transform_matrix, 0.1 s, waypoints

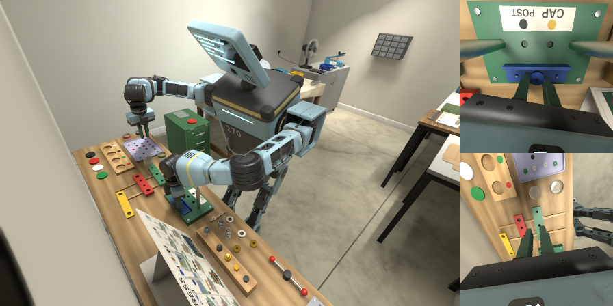R 416 -342 221, -1 -1 -100, -99 10 1, 15. L 469 -31 42, -2 1 -100, 32 95 0, 25. Base. Camera 804 539 761, -62 -54 -58, -68 73 5
right matrix: -0.103 -0.995 -0.010 0.416 -0.995 0.103 -0.014 -0.342 0.015 0.009 -1.000 0.221; gripper: 0.015
left matrix: -0.949 0.316 -0.020 0.469 0.316 0.949 0.008 -0.031 0.022 0.002 -1.000 0.042; gripper: 0.025
base: 0.000 0.000 0.000

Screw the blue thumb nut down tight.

right matrix: -0.103 -0.995 -0.011 0.415 -0.995 0.103 -0.014 -0.342 0.015 0.009 -1.000 0.221
left matrix: -0.862 0.506 -0.020 0.469 0.506 0.863 0.006 -0.033 0.020 -0.005 -1.000 0.042; gripper: 0.033
